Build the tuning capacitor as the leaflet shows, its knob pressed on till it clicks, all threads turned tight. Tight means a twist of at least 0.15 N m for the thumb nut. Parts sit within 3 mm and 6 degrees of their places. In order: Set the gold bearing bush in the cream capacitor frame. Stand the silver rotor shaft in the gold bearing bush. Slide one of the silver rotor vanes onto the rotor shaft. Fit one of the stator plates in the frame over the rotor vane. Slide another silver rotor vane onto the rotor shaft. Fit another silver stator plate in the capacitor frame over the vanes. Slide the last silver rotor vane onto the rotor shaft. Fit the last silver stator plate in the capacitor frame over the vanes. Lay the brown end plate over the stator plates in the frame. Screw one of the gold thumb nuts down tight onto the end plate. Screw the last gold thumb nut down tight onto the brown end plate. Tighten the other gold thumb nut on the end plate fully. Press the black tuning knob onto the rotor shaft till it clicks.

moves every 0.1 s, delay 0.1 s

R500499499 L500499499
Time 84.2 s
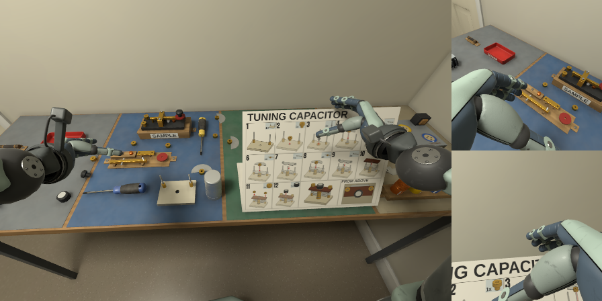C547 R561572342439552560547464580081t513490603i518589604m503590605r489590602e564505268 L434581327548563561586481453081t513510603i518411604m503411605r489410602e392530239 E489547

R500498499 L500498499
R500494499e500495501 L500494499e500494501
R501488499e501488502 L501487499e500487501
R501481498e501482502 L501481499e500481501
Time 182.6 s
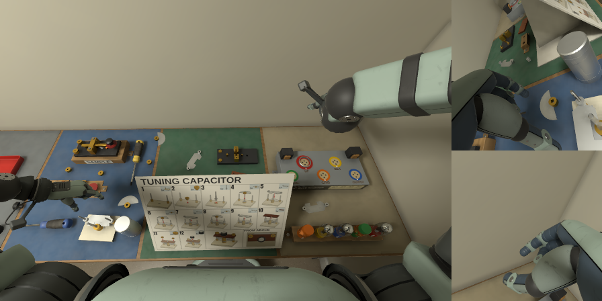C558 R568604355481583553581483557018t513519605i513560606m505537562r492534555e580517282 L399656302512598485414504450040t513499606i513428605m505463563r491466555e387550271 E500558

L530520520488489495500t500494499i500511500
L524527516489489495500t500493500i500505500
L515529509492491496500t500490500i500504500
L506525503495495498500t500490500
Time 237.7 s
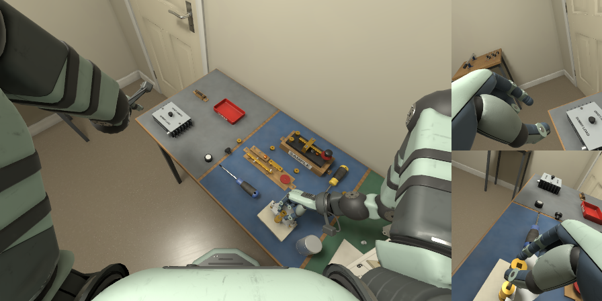C558 R547659291457586471439496579008t514523605i513550606m506537556r492535549e589560302 L437603355519583553581518443018t513482605i513439606m506463562r491466555e457510279 E500558

hold
R500500499
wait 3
R499501497503506500500e505507499
R499502496505511500500
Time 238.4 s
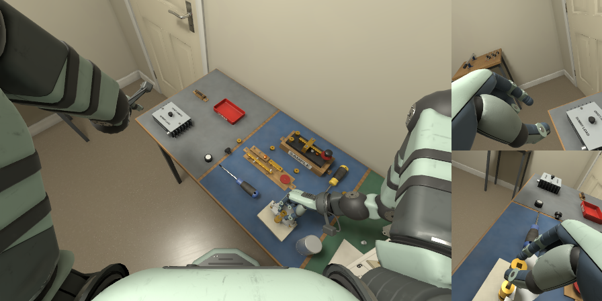C558 R548659291456586474441495581008t514523605i513550606m506537556r492535549e590561301 L437603355519583553581518443018t513482605i513439606m506463562r491466555e458510279 E500558

R500504496504510500500
R500506498503506500500
R499507499
R499508498
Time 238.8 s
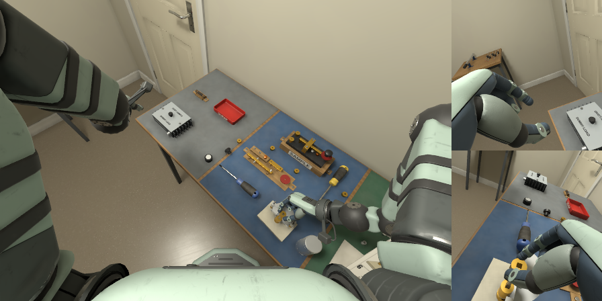C558 R548662290455587482449492586008t514523605i513550606m506537556r492535549e595567299 L438604355519583553581517443018t513482605i513439606m506463562r491466555e458510278 E500558

R501498499
hold
R502496499500500500500
hold
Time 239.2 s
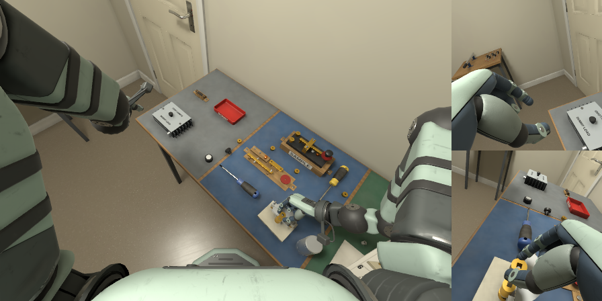C558 R548662291455587482449491586008t514523605i513550606m506537556r492535549e595567299 L438603355519583553581517443018t513482605i513439606m506463562r491466555e458510279 E500558

hold
R501498499
R502495500
R503493501
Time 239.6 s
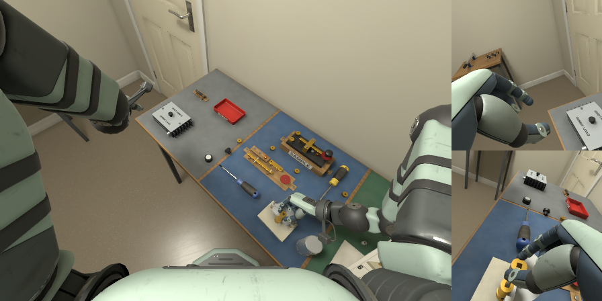C558 R548660291455587482449491586008t514523605i513550606m506537556r492535549e595565299 L438603354519583553581517443018t513482605i513439606m506463562r491466555e458510278 E500558

R503492501
hold
hold
hold
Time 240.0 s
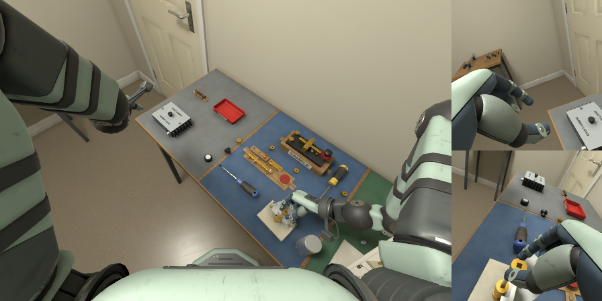C558 R549658292454587482449491586008t514523605i513550606m506537556r492535549e594562300 L437603355519583553581518443018t513482605i513439606m506463562r491466555e457510279 E500558

hold
R499498499
hold
hold
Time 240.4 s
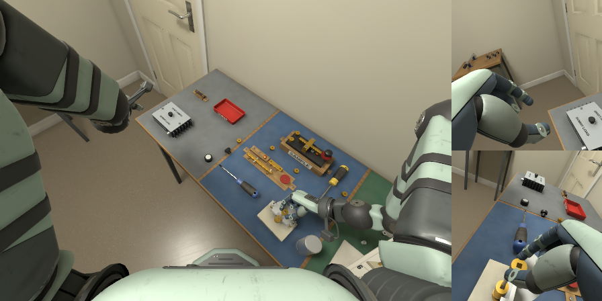C558 R549658292455587482449491586008t514523605i513550606m506537556r492535549e594562299 L437603355519583553581518443018t513482605i513439606m506463562r491466555e457510279 E500558

hold
R496502497500501498500
R494504496501502497500
R494503496
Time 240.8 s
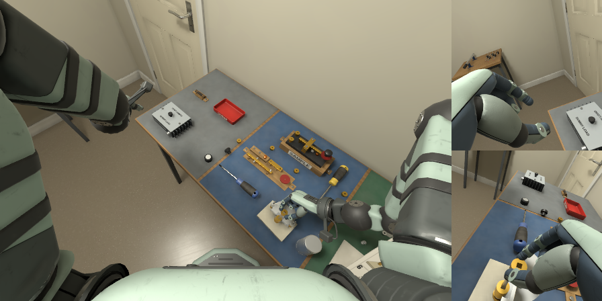C558 R548659291456588483450492586008t514523605i513550606m506537556r492535549e594563300 L437603355519583553581518443018t513482605i513439606m506463562r491466555e457510279 E500558

hold
hold
hold
R500502499500500498500
R499506499500501497500
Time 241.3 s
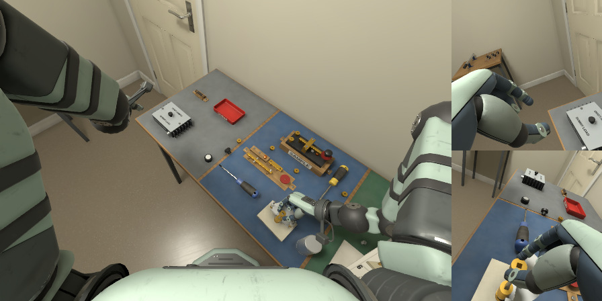C558 R547659291457589483451492587008t514523605i513550606m506537556r492535549e593564300 L437603355519583553581518443018t513482605i513439606m506463562r491466555e457510279 E500558

R499508499
R499507499
R500505499
Rt499506499 L501499499
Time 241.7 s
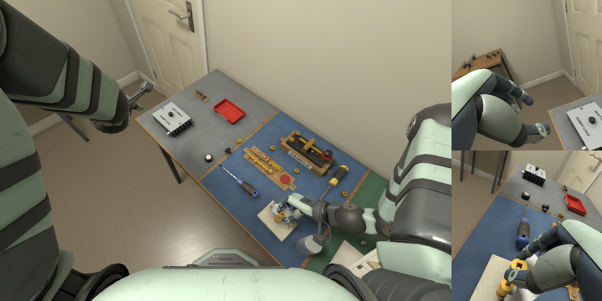C558 R548663291459590483451494587008t514523605i513550606m506537556r492535549e594567301 L438603355519583553581517443018t513482605i513439606m506463562r491466555e458510279 E500558

hold
hold
R501505500
R501511500
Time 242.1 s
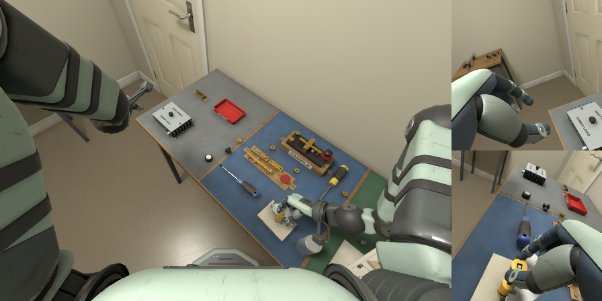C558 R548663291459590483451494587008t513523605i513550606m506537556r492535549e594567301 L438603355519583553581517443018t513482605i513439606m506463562r491466555e458510279 E500558

R501514501
R502515503500501501500
R504501500500500500500
hold
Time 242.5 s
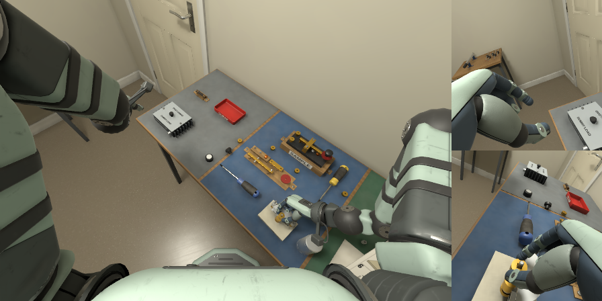C558 R548665291459590483451494587008t513523605i513550606m506537556r492535549e595569301 L438603355519583553581517443018t513482605i513439606m506463562r491466555e459510280 E500558

hold
hold
hold
R501499499498500500500
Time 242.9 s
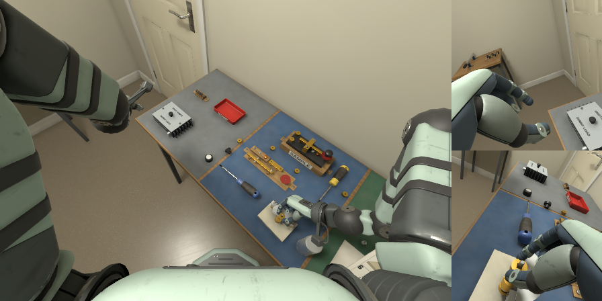C558 R548665291460590483451494587008t513523605i513550606m506537556r492535549e594569300 L438603355519583553581517443018t513482605i513439606m506463562r491466555e458510279 E500558

R501499500496500500500
R500500501496499500500
R499501501496500499500
R499503501
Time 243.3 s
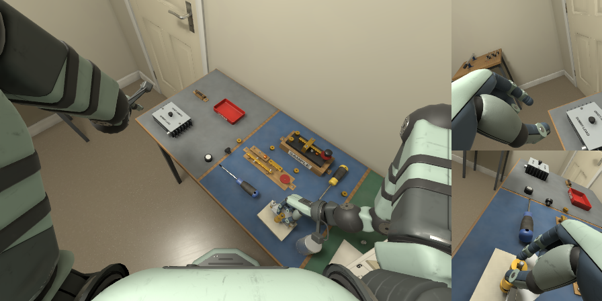C558 R548665291460589479450498587008t513523605i513550606m506537556r492535549e591567302 L437603355519583553581518443018t513482605i513439606m506463562r491466555e458510279 E500558

R499505500499500500500
R500507499t502506499
R500507498
R499507498
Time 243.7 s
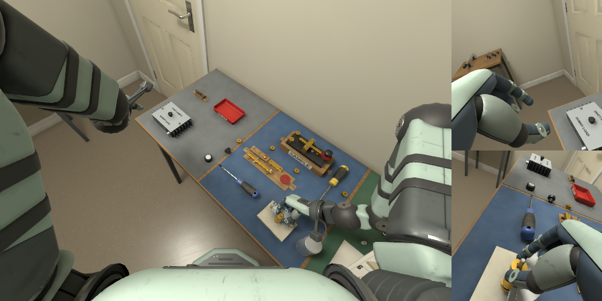C558 R547668291460589477450500587008t514523605i513550606m506537556r492535549e591569302 L437603355519583553581518443018t513482605i513439606m506463562r491466555e457510278 E500558

R499507499
hold
hold
hold
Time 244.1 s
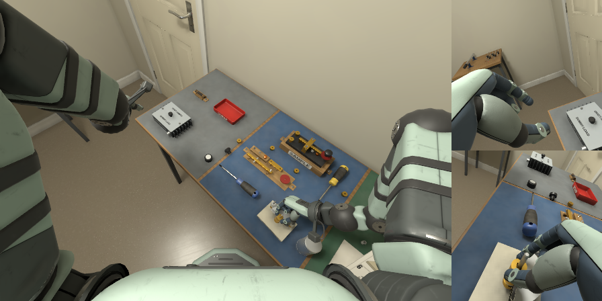C558 R547670291460589477450500587008t514523605i513550606m506537556r492535549e591571302 L437603355519583553581518443018t513482605i513439606m506463562r491466555e458510279 E500558

hold
R499502499
R499505500
hold
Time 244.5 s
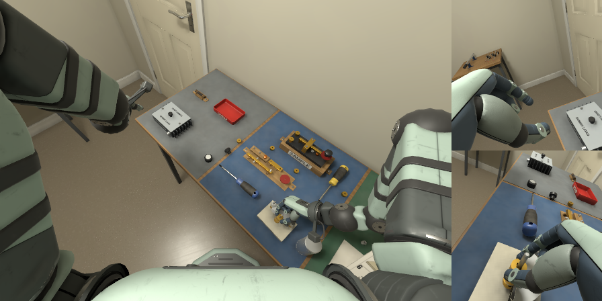C558 R547671291460589477451500587008t514523605i513550606m506537556r492535549e591572302 L437603355519583553581518443018t513482605i513439606m506463562r491466555e458510279 E500558

hold
hold
hold
Rt500503499i501497499
Rt499500500i500499500
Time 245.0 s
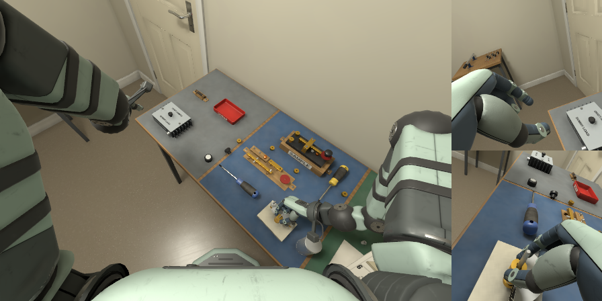C558 R547671291460589477450500587008t514523605i513550606m506537556r492535549e590572302 L437603355519583553581518443018t513482605i513439606m506463562r491466555e457510279 E500558

Rt500499500i500501500
hold
Rt501499500i500501500
Rt500499500i499502500
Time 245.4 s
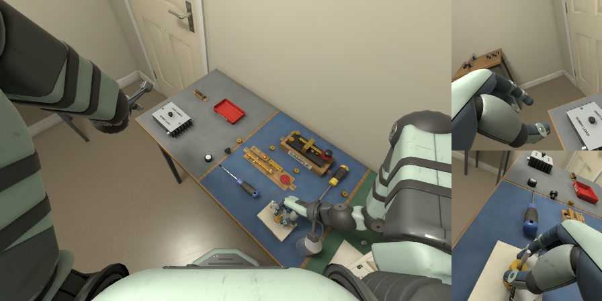C558 R547671291460589477450500587011t514521605i513551606m506537556r492535549e590572302 L437603355519583553581518443018t513482605i513439606m506463562r491466555e457510279 E500558

Rt500495500i499505500
Rt499494499i499509499m500499503r500499503
Rt499496499r500499504
Rt499500500i500505500m500499503r500499504
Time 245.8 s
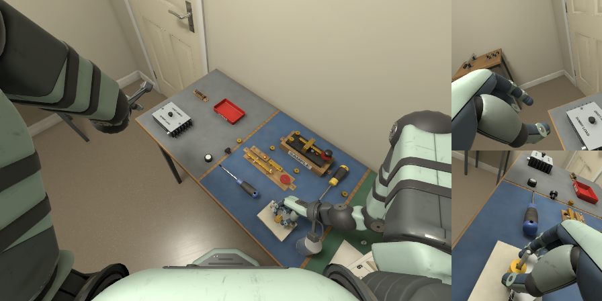C558 R547671291460589477450500587019t514516605i512559605m506536558r492534552e590572302 L437603355519583553581518443018t513482605i513439606m506463562r491466555e457510279 E500558

Rt499502500m500499503r500500503
Rr500500502
R500493499500499500500m500501503
R499482499500497500500m500501501r500500501
